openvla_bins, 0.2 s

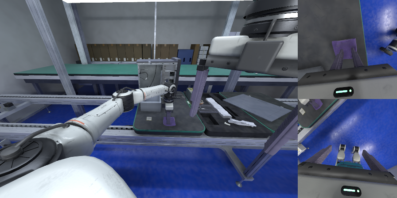R 166 57 217, 0 88 48, 68 35 -64, 128. L 141 158 725, 7 88 47, -11 48 -87, 32. Camera 502, 0 -88 -48

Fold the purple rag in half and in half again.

128 128 128 128 128 128 255 128 127 130 128 128 128 64
